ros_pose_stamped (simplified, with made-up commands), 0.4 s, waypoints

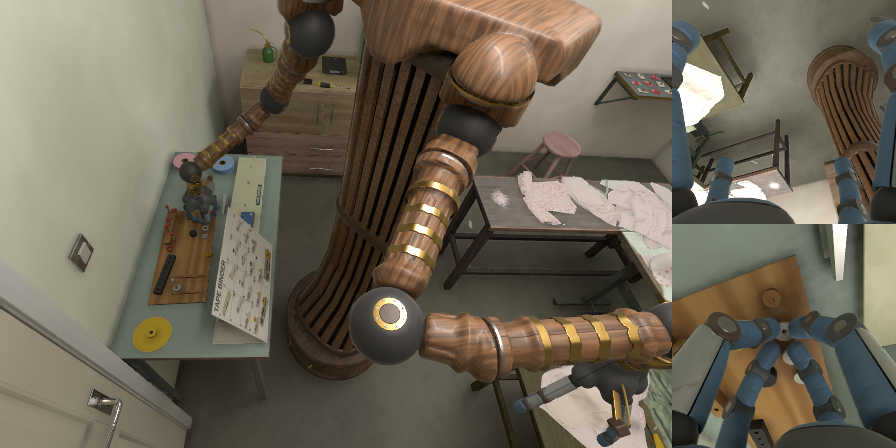R 364 -557 40, -1 0 -100, 22 98 0, 18, tips 0 -19 179, 20 0 179, 0 19 179, -19 0 179. L 219 690 602, 0 0 -100, 94 -34 0, 195, tips 0 110 179, 110 0 179, 0 -110 179, -110 0 179. Base. Camera 734 451 1339, -48 -38 -79, -71 70 10
right_pose: {position: {x: 0.3645, y: -0.5568, z: 0.0400}, orientation: {x: -0.110, y: -0.994, z: -0.001, w: 0.003}}
right_gripper: {position: 0.0182}
right_thumb: {thumb_x: 0.0000, thumb_y: -0.0189, thumb_z: 0.1790}
right_index: {index_x: 0.0195, index_y: 0.0001, index_z: 0.1788}
right_middle: {middle_x: 0.0001, middle_y: 0.0189, middle_z: 0.1785}
right_ring: {ring_x: -0.0192, ring_y: -0.0003, ring_z: 0.1786}
left_pose: {position: {x: 0.2189, y: 0.6898, z: 0.6016}, orientation: {x: -0.819, y: -0.574, z: 0.000, w: 0.000}}
left_gripper: {position: 0.1954}
left_thumb: {thumb_x: 0.0000, thumb_y: 0.1097, thumb_z: 0.1788}
left_index: {index_x: 0.1098, index_y: 0.0000, index_z: 0.1788}
left_middle: {middle_x: 0.0000, middle_y: -0.1098, middle_z: 0.1788}
left_ring: {ring_x: -0.1098, ring_y: 0.0000, ring_z: 0.1788}
base: {forward: 0.0000, left: 0.0000, turn_left: 0.000}

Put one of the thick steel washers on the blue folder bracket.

right_pose: {position: {x: 0.3641, y: -0.5575, z: 0.0349}, orientation: {x: -0.110, y: -0.994, z: 0.001, w: 0.002}}
right_gripper: {position: 0.0156}
right_thumb: {thumb_x: 0.0000, thumb_y: -0.0159, thumb_z: 0.1790}
right_index: {index_x: 0.0166, index_y: 0.0001, index_z: 0.1788}
right_middle: {middle_x: 0.0001, middle_y: 0.0169, middle_z: 0.1785}
right_ring: {ring_x: -0.0172, ring_y: -0.0003, ring_z: 0.1786}
left_pose: {position: {x: 0.2187, y: 0.6903, z: 0.6013}, orientation: {x: -0.819, y: -0.574, z: 0.000, w: 0.000}}
base: {forward: 0.0001, left: -0.0001, turn_left: 0.000}
